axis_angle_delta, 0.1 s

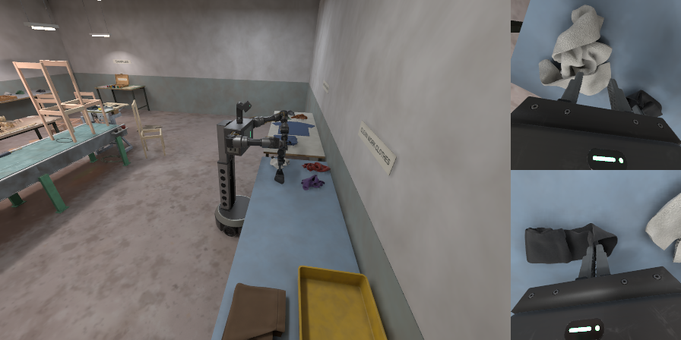R 478 28 68, 0 1 -100, -29 96 1, 4. L 466 233 140, 1 0 -100, 60 -80 1, 46. Base. Camera 811 -1887 1180, -26 82 -50, 95 31 2

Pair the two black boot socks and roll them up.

right position: 0.3 -1.8 0.8; rotation: 0.94 0.23 -0.23 6.5; gripper: 0.2
left position: 0.0 0.0 0.0
base: 0.0 0.0 0.0
